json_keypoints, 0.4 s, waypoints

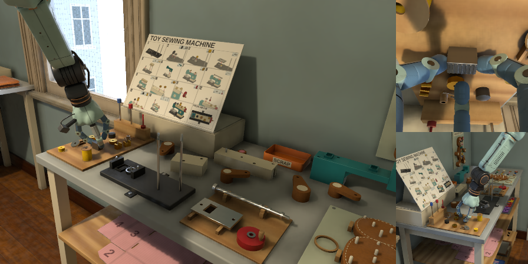R 547 275 29, 34 2 -94, 40 90 17, 30, tips 0 -25 146, 20 13 146, -17 10 144. Base. Camera -25 -501 435, 77 52 -37, 58 -82 5
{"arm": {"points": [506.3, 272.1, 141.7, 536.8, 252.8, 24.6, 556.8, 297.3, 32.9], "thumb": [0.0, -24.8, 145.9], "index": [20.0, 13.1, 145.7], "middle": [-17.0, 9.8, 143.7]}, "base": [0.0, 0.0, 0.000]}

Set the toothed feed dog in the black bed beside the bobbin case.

{"arm": {"points": [506.4, 272.0, 152.7, 540.3, 260.4, 37.1, 553.5, 289.7, 42.6], "thumb": [0.0, -17.9, 144.2], "index": [14.6, 5.8, 143.3], "middle": [-15.2, 9.1, 143.5]}}
